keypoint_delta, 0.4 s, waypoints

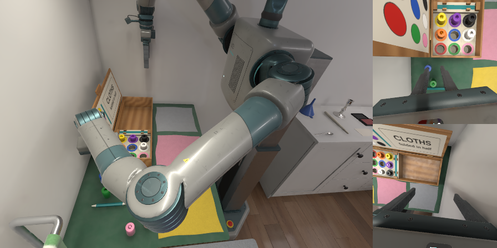R -171 419 1000, 0 100 0, -13 0 99, 128. L -247 637 462, -2 98 18, 96 -3 28, 37. Camera 1546, 8 65 76, 99 -12 0

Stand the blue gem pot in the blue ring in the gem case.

R500500500 L470557484500501498497498515
